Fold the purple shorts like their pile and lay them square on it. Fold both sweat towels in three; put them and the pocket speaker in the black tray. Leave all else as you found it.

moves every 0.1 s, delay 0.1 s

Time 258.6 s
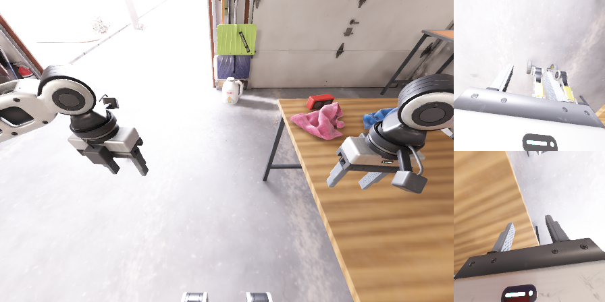C548 R568587306500600500400500507063e624531257 L438587315500600501600500493063e379541270 E500548

B574500500
B574500500
B572500499
B570500499
B567500499
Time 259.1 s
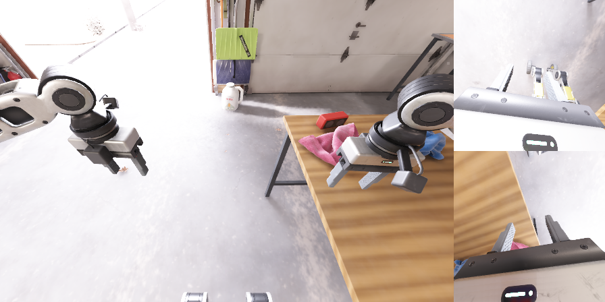C548 R568587306500600500400500507063e624531257 L438587315500600501600500493063e379541270 E500548

B563500499
B559500499
B555500500
B550500500
B544500500
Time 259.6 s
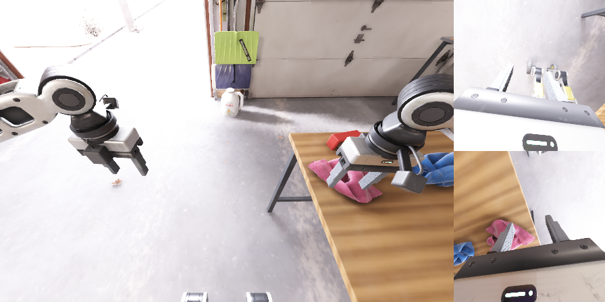C548 R568587306500600500400500507063e624531258 L438587315500600501600500493063e379541271 E500548

B537500499
B531500499
B524500500
B517500500
B510500500
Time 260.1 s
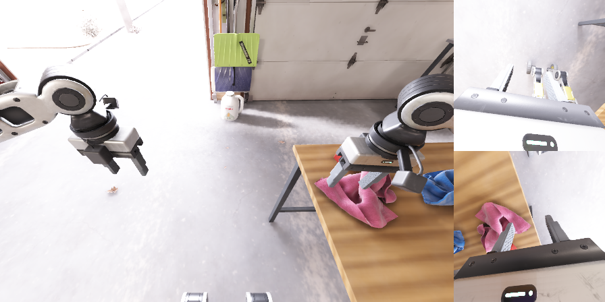C548 R568587306500600500400500507063e624531259 L438587315500600500600500493063e379541273 E500548

B504500499
B501500495
B501500489
B502500482
B503500475
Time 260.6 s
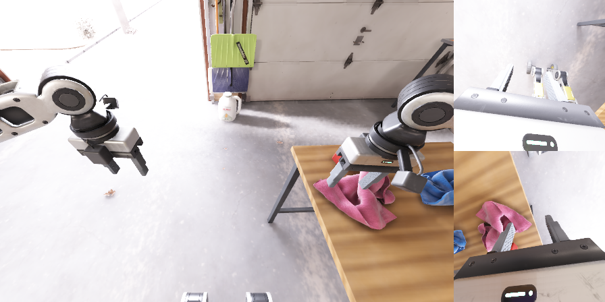C548 R568587306500600500400500507063e624531261 L438587315500600501600500493063e379541273 E500548

R501500500 B504500468
B505500461
L501500501 B506500455
B507499450
B507499445
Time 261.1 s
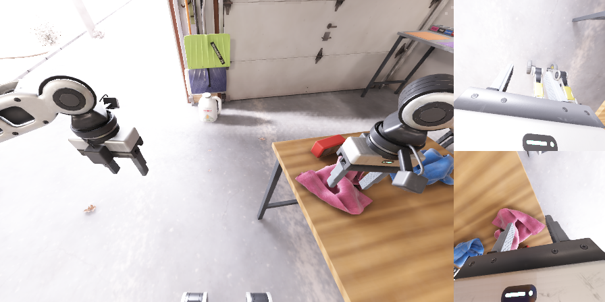C548 R568587306500600501400500507063e624531262 L438587315500600501600500493063e378541271 E500548

B508499439
R500500499 B508500434
B509500430
B509500426
R501500500500501500500 B510499423
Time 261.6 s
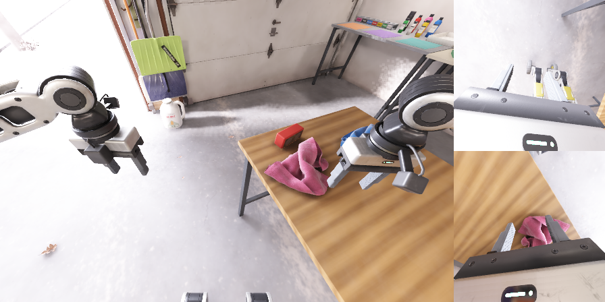C548 R568587306500600501400500507063e624531263 L438587315500600501600500493063e378541270 E500548

L501500500 B510499420
B510499418
B511499416
B511499414
B511499413
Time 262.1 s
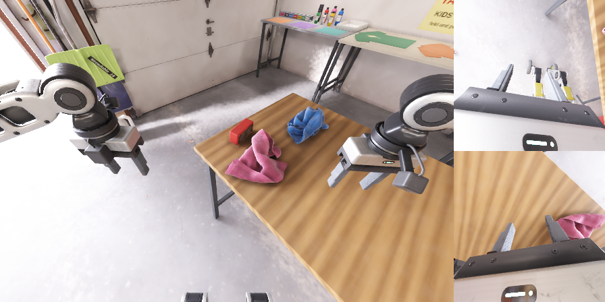C548 R568587306500600501400500508063e623531263 L438587315500600501600500493063e378541270 E500548

B511499413
R500500499 B511499414
B510499415
B510499416
B510500418
